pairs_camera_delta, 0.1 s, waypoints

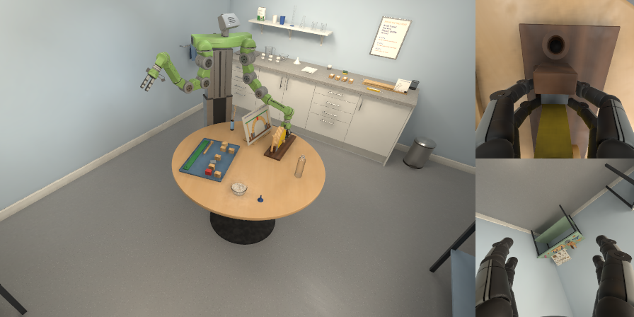R -669 -507 1861, -54 84 2, 38 27 -88, 126, tips 18 -74 147, 18 74 147, -18 74 147, -18 -74 147. L 436 -215 2436, -6 79 61, 87 33 -35, 41, tips 18 29 146, 18 -28 146, -18 -29 146, -18 29 146. Base. Camera 1332, 6 -79 -61

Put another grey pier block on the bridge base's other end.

R: position x=+0 y=+0 z=+0 rotation rx=+0.1 ry=-0.7 rz=-0.1 thumb thumb_x=+0 thumb_y=+0 thumb_z=+0 index index_x=+0 index_y=+0 index_z=+0 middle middle_x=+0 middle_y=+0 middle_z=+0 ring ring_x=+0 ring_y=+0 ring_z=+0 | L: position x=+0 y=+0 z=+0 rotation rx=-0.3 ry=+0.1 rz=-0.3 grip=+3 thumb thumb_x=+0 thumb_y=+2 thumb_z=+0 index index_x=+0 index_y=-1 index_z=+0 middle middle_x=+0 middle_y=-1 middle_z=+0 ring ring_x=+0 ring_y=+1 ring_z=+0 | base forward=+0 left=+1 turn_left=+0.0
